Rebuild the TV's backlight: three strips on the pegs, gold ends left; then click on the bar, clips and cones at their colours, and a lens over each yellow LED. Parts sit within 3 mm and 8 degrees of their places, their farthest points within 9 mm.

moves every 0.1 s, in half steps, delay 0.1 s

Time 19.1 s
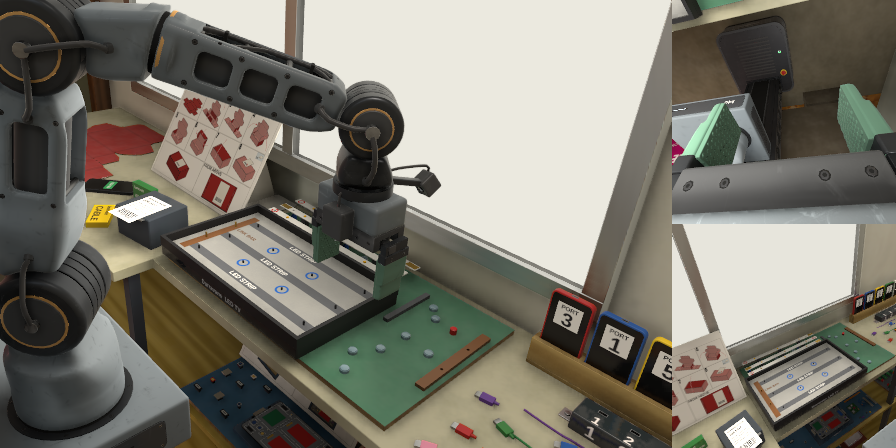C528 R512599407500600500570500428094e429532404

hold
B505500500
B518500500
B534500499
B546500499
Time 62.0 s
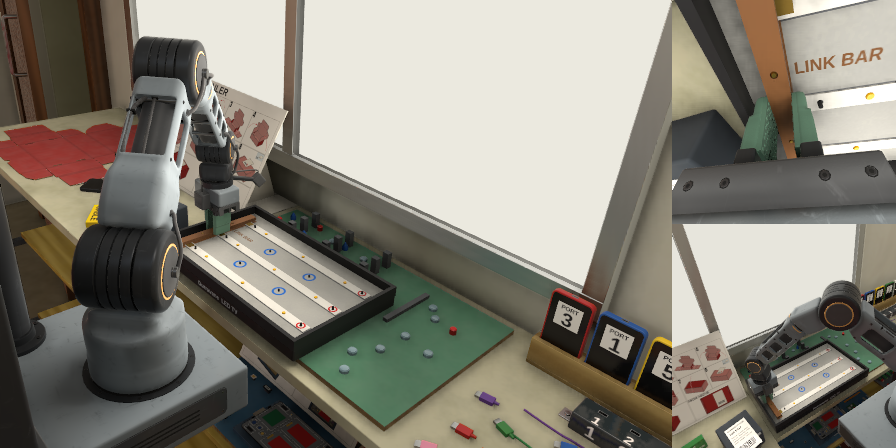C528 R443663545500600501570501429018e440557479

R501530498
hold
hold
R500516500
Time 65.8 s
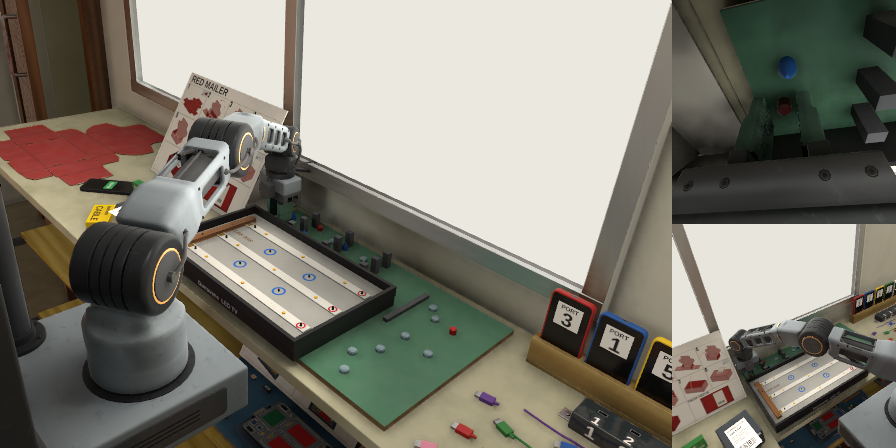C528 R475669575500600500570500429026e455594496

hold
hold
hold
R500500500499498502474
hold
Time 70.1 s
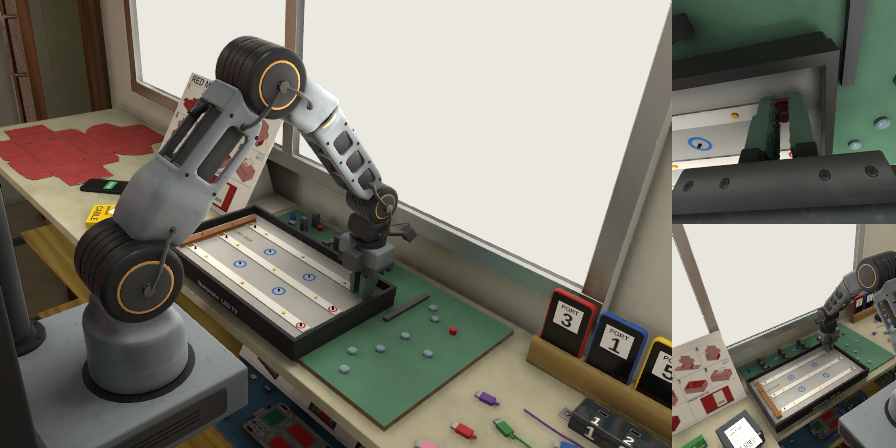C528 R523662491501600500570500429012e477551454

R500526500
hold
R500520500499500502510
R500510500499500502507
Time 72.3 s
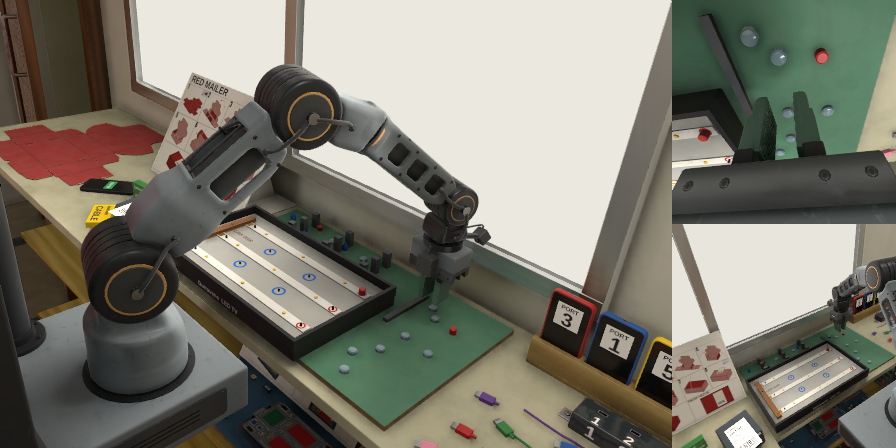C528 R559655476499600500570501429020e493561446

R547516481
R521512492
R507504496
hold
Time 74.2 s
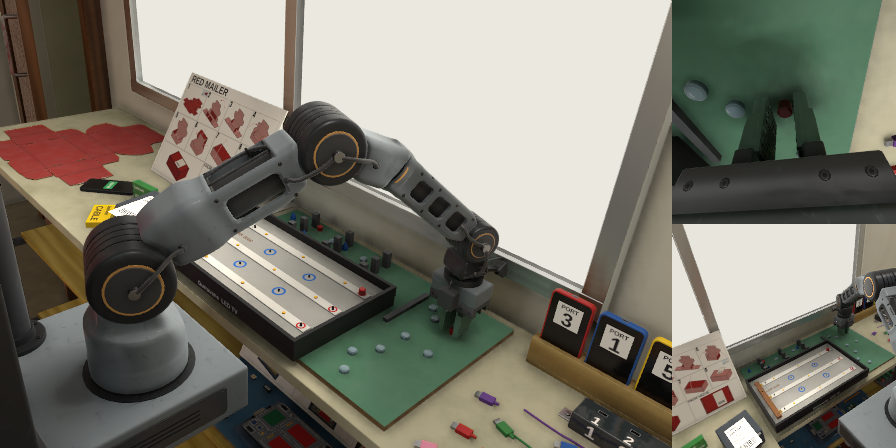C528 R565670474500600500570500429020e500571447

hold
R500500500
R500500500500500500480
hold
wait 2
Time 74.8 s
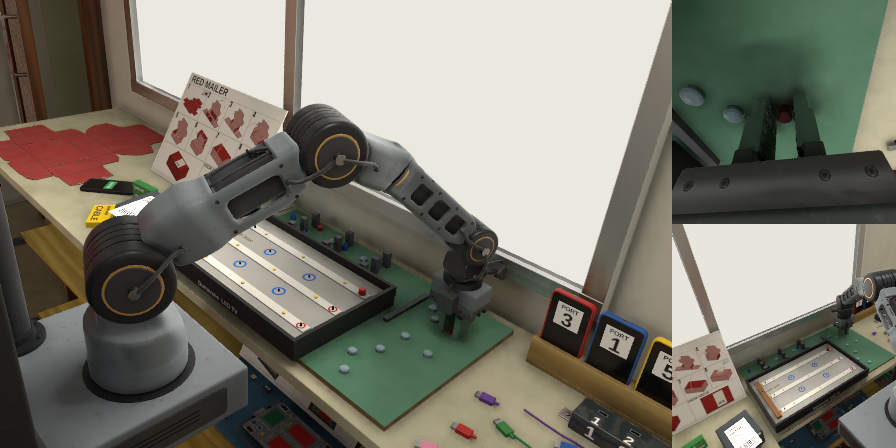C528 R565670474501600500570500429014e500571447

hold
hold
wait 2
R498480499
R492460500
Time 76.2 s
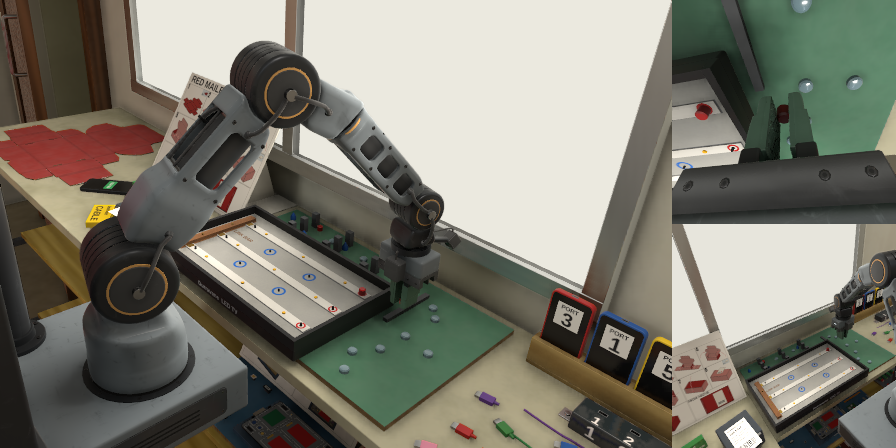C528 R535656476501600500570499429012e478547445

R393506508
R402508508
R421512506
R449514502
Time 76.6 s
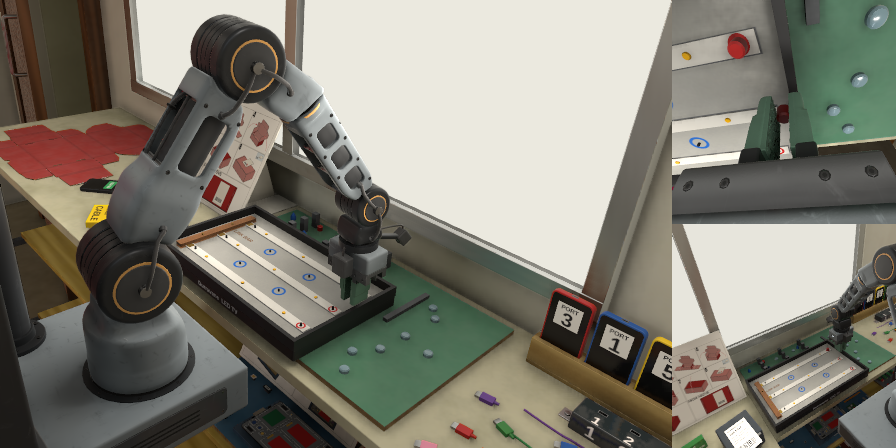C528 R513657477501600500570499429012e468542445

R477512501
hold
R500500500
hold
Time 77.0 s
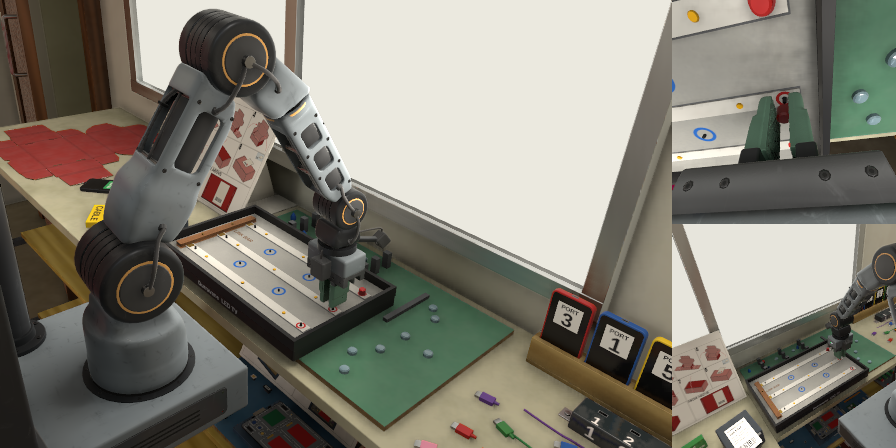C528 R508659478501600500570500429012e467541445

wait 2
R499508502
R499516502
R502516501
R502514501
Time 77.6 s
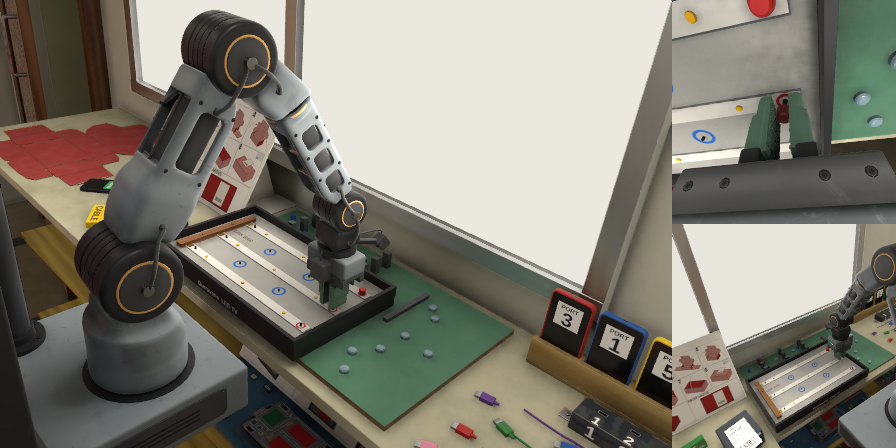C528 R508661478501600500570500429012e469542446

R500516500
R500520500
R500520500
R500522500
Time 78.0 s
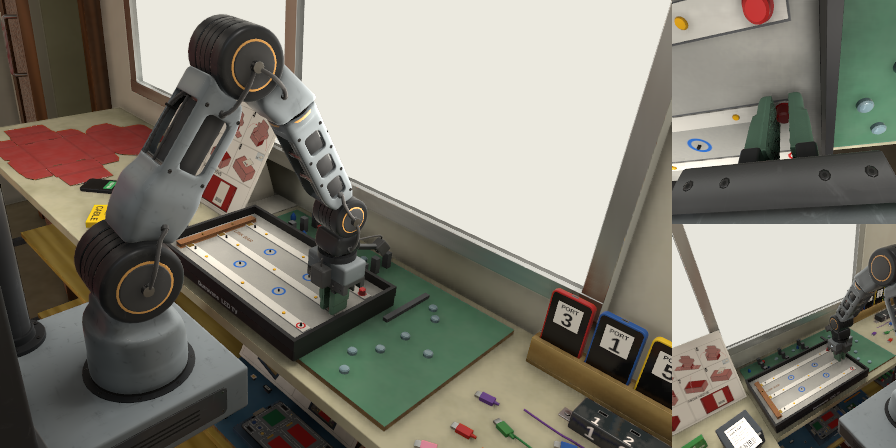C528 R509663478501600501570500429012e470543447

R500524500
R498520499499500502510
R498510499500500500507
R498500499
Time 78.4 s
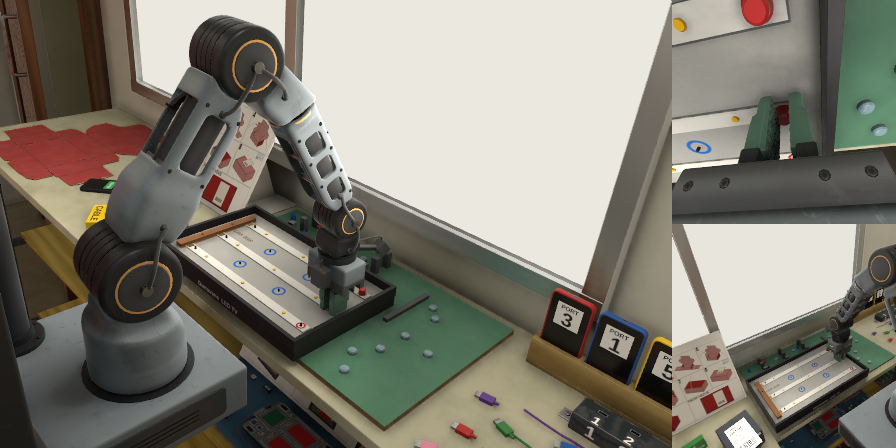C528 R509663478501600501570500429013e470544447

R498498499
hold
hold
hold
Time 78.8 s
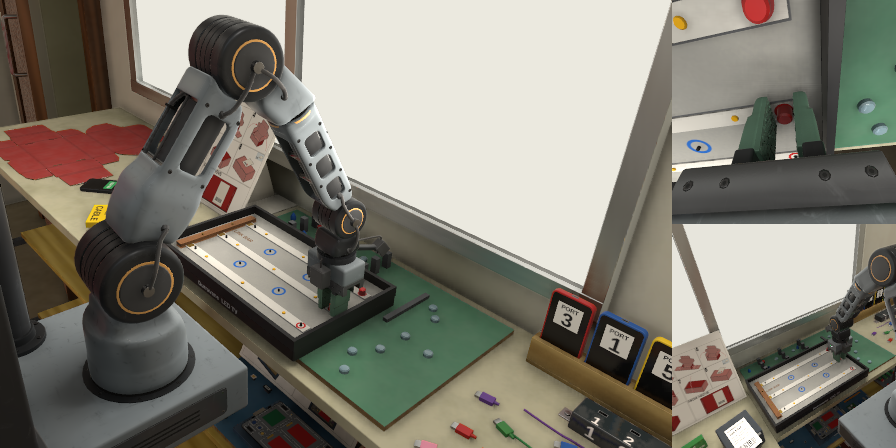C528 R508663478501600500570500429020e470543447

hold
hold
R499484502
R499468510500496500500
R494460534500480500500
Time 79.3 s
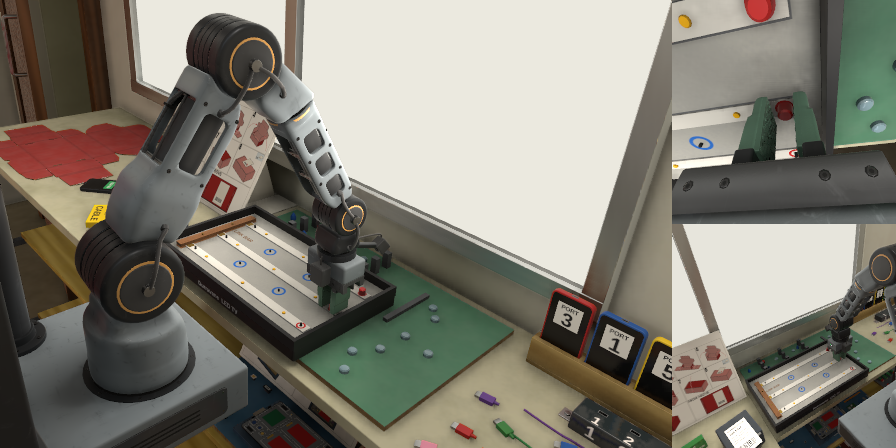C528 R508660479501600501571500430020e468542446

R488466561498464501500
R483476585498450501500
R479486598500442500500
R480494603502440501500
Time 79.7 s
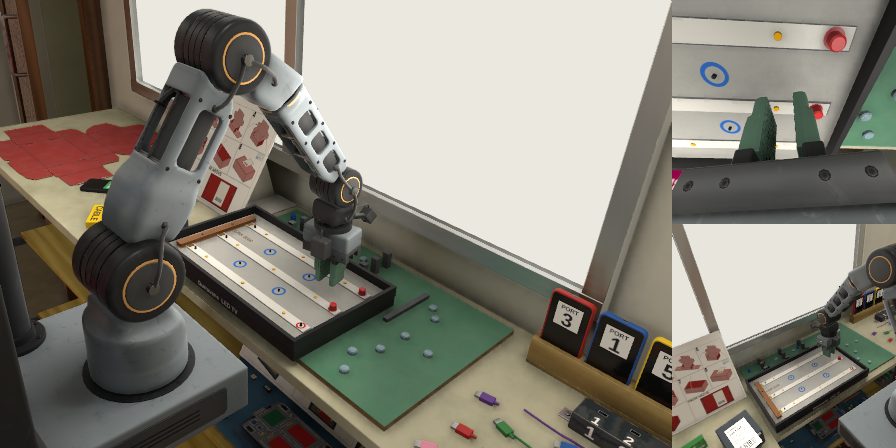C528 R505654495501600500590499457020e465543451

R480498603502440501500
R480500603500440500500
R480500601500442500500
R480500603500442500500
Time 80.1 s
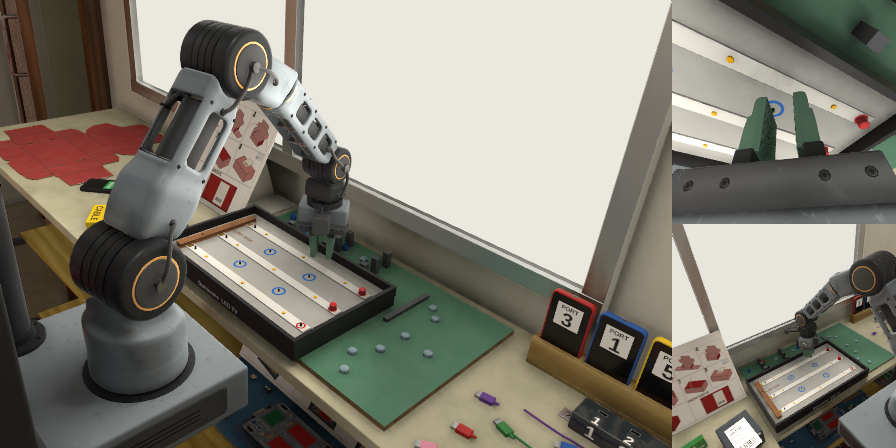C528 R501654516501600500600499499020e464549462

R480500603502440501500
R480502603502440501500
R480502603502440501500
R480506603500440500500
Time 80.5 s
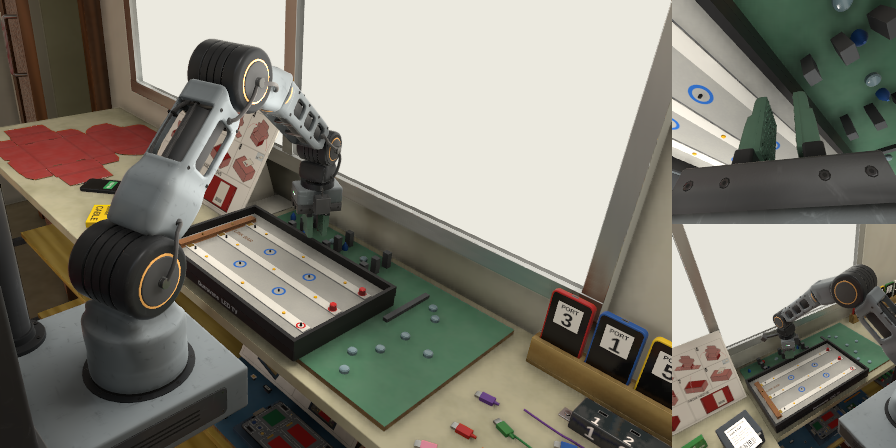C528 R496654538500600500591500542020e464558474

R482508597500444500500
R486514575502456501500
R490514547502472501500
R496510522502486501500
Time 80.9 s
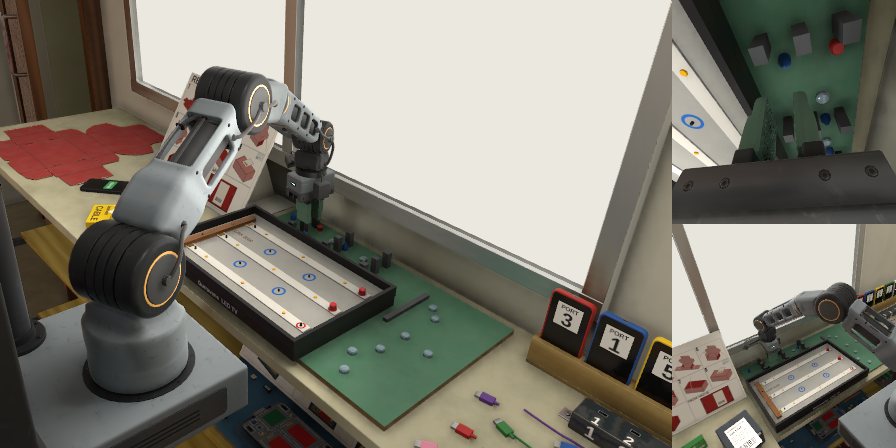C528 R493657554500600500573500569020e463570483

hold
hold
R501498498500502500500
hold
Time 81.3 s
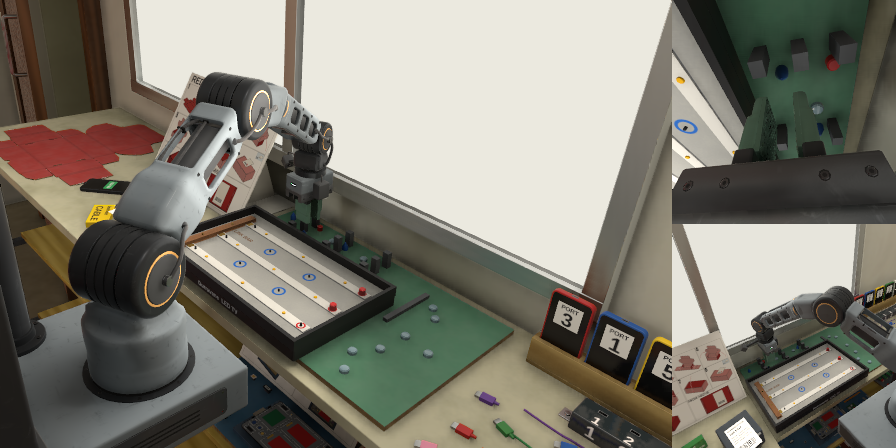C528 R493657555500600500571500570020e463571484

hold
R500518500
R500538500
R500554500
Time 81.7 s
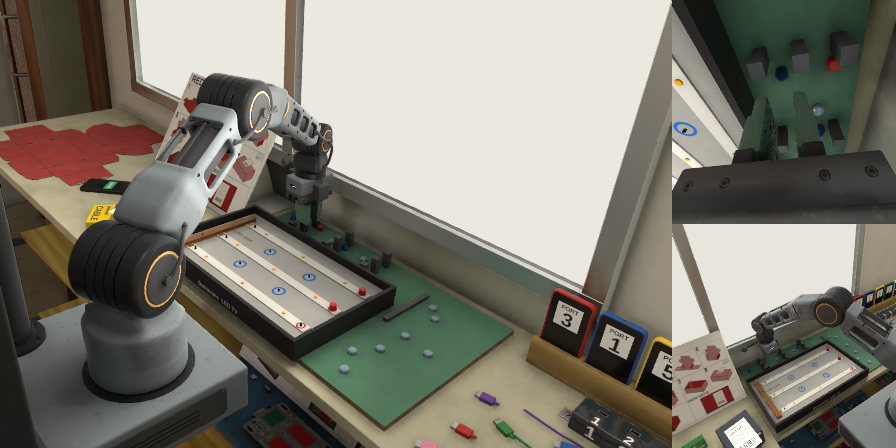C528 R493661555500600500571500570020e464573485

R500552500
R500540500
R500526500
R500512500
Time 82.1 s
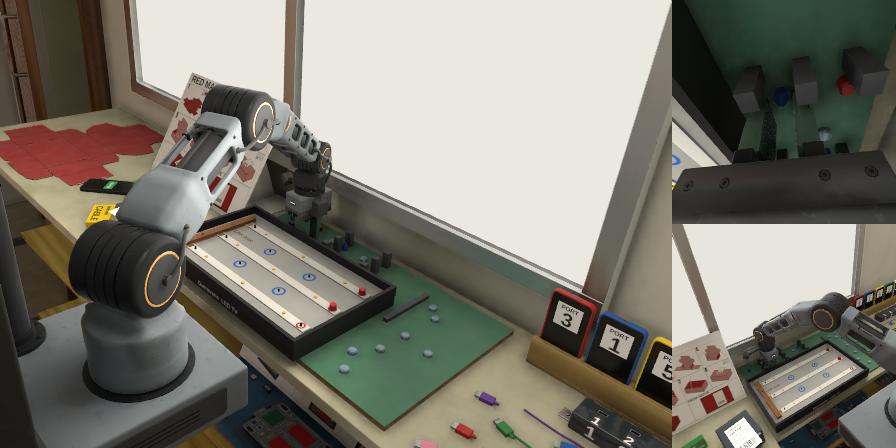C528 R493669555500600500571500570020e464577487

hold
hold
R500500500500500500480
hold
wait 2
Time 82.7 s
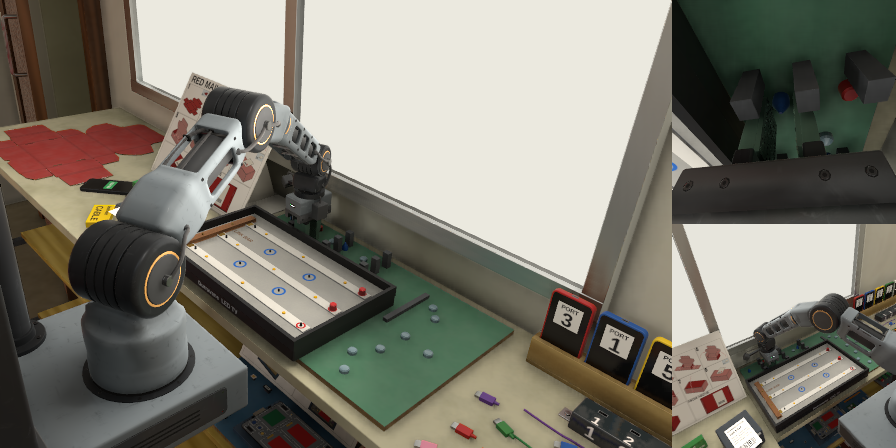C528 R493670555500600500571500570014e464577487

hold
hold
R503494497
R509488492
R521486479
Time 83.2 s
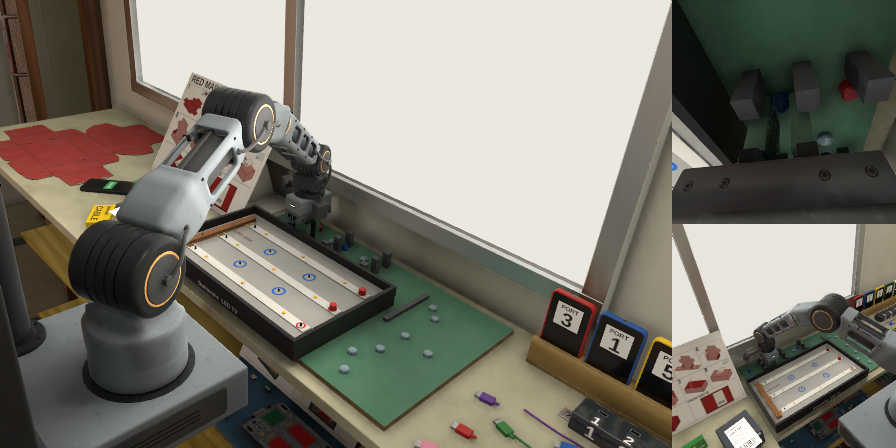C528 R493669555500600500571500570013e465576486

R534492464
R537500461
R528512471
R515514486501500498510
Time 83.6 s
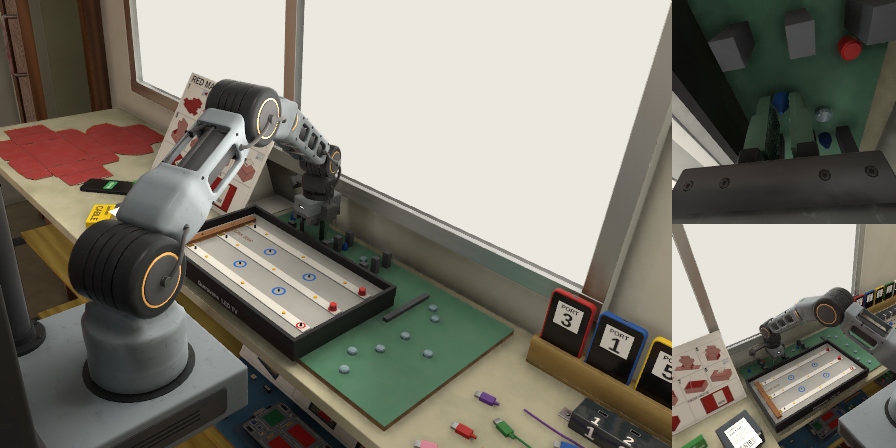C528 R499668548500600500571500570013e468573483

R506508495500500500507
R502500501500500500500
R500500500
hold
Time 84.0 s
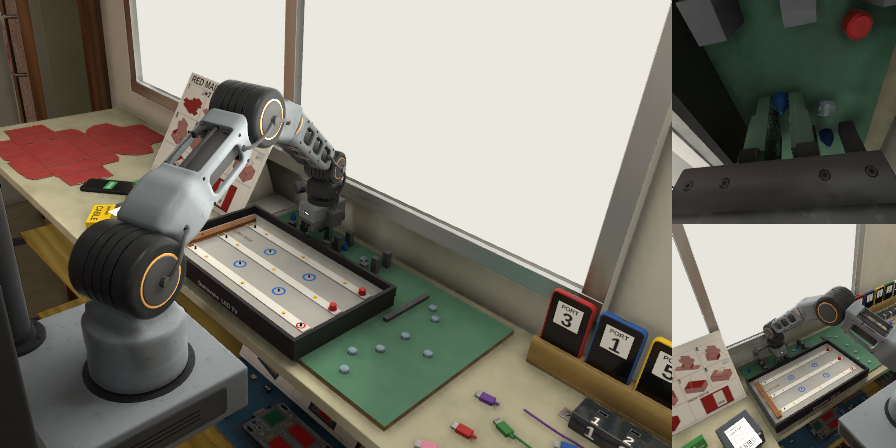C528 R501670547500600500571500570020e468574483

hold
hold
hold
R500480500
R500460500500500500540
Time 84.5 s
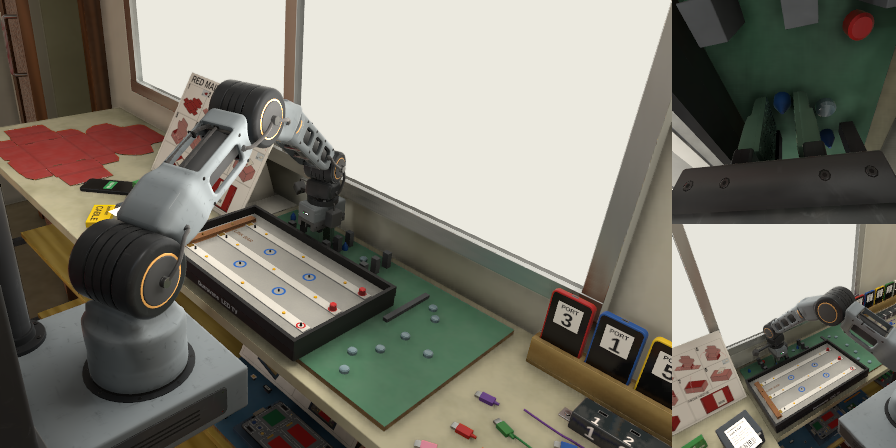C528 R501669547500600500571500570020e468573483

R499442502500500500540
R497438510500500500540
R488450532500500500536
R478474552
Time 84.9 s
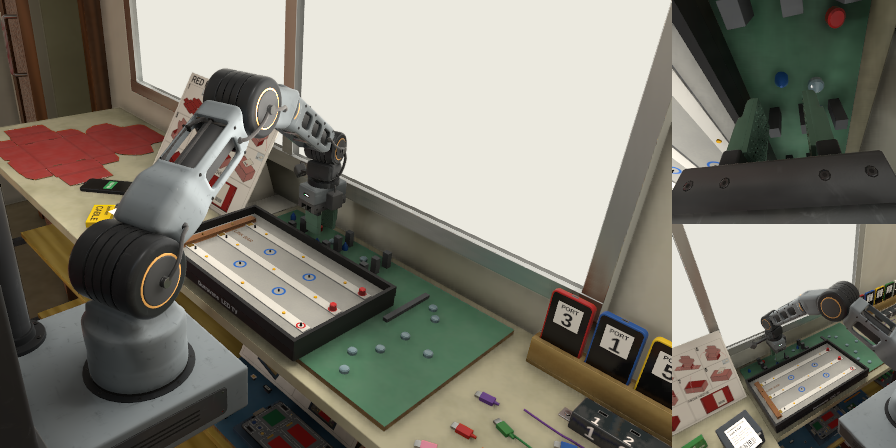C528 R500657550500600501572499570044e466569481

R477498556
R482508545
R491506522
hold
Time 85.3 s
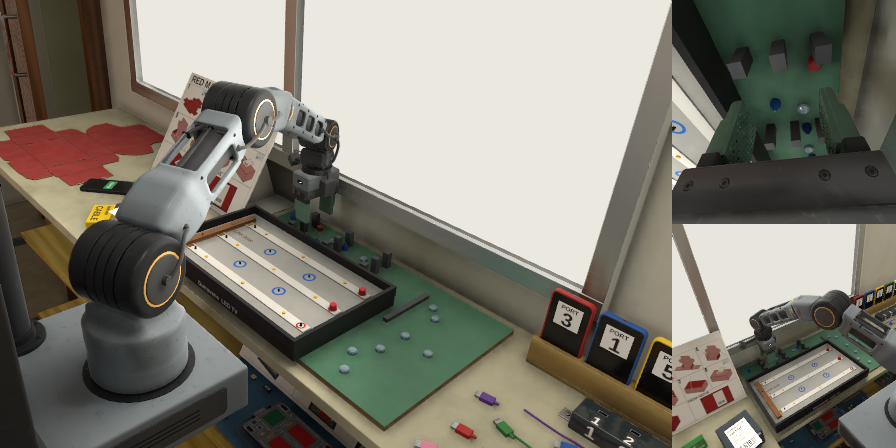C528 R496657559500600500571500570062e465576486

R500500500
hold
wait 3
R500514500
R500530500
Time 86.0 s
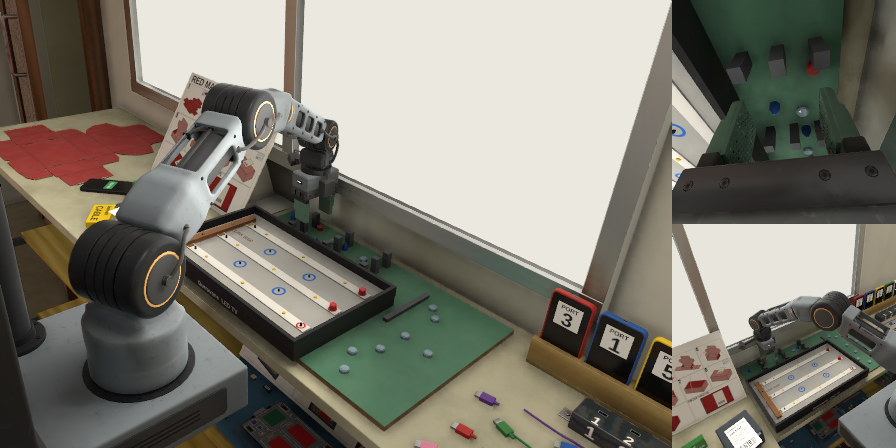C528 R496658559500600500571499570062e465576486

R500540500
R500540500
R500530500
R500520500500500500526
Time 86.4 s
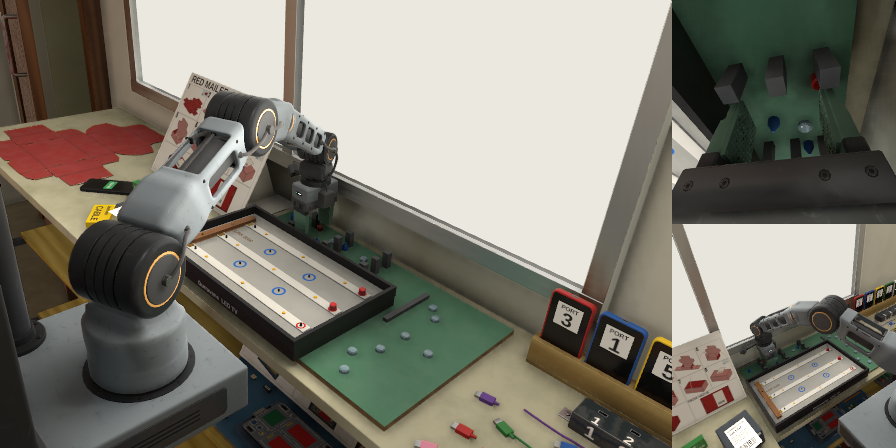C528 R496666559500600500571500570062e465580488

R502510501
hold
R500500500
hold
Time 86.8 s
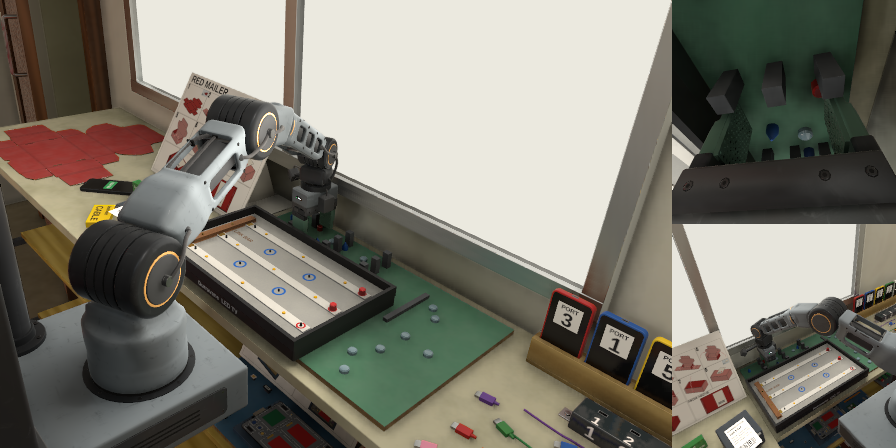C528 R496667559500600500571500570079e466581488

hold
hold
R500508500
R500516500
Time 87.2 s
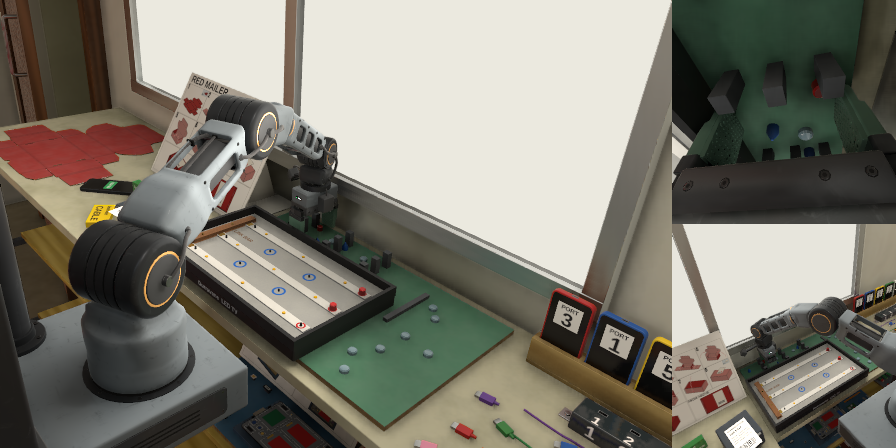C528 R496667559500600500571500570088e466581488

R500516500
R500510500
R500504500
hold
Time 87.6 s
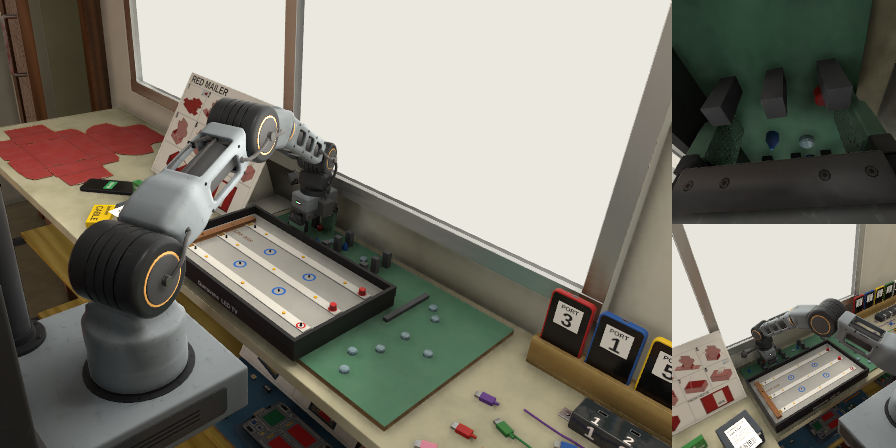C528 R496670559500600500571500570088e466582489

R500500500500500500460
R500500500500500500460
R500500500500500500460
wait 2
R500500500500500500460
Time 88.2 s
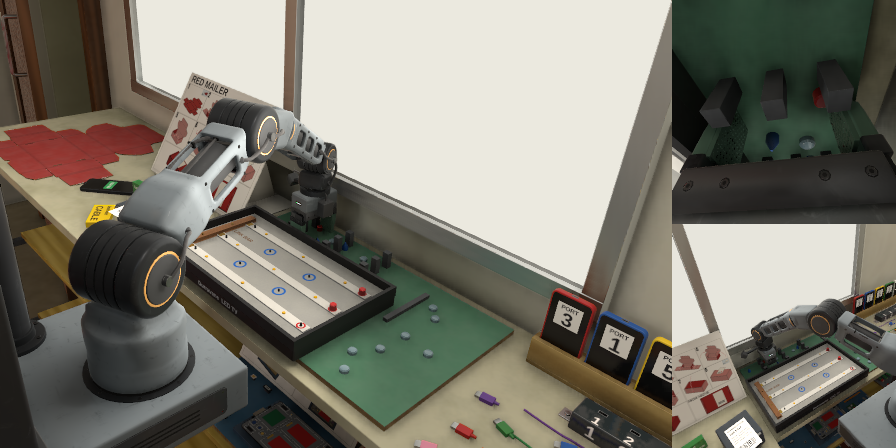C528 R496670559500600500571500570075e466583489

R500500500500500500460
R500500500500500500460
R500500500500500500460
R502500501500500500460
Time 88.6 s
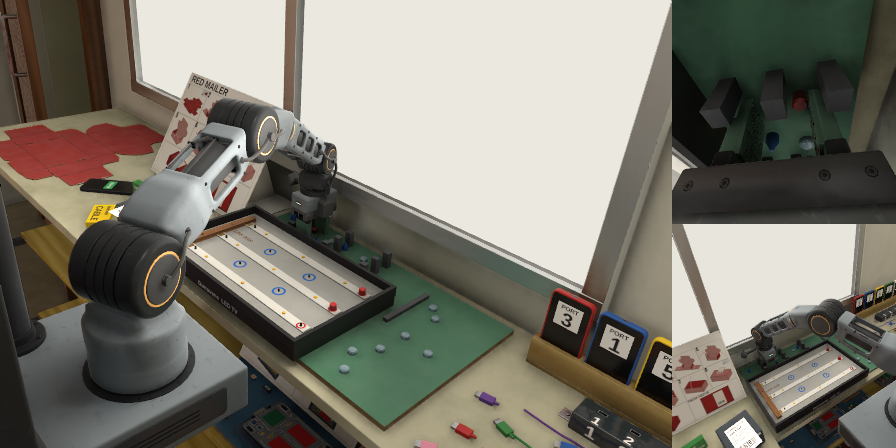C528 R496670559500600500571500570039e466583489

R500500500500500500465
hold
hold
hold
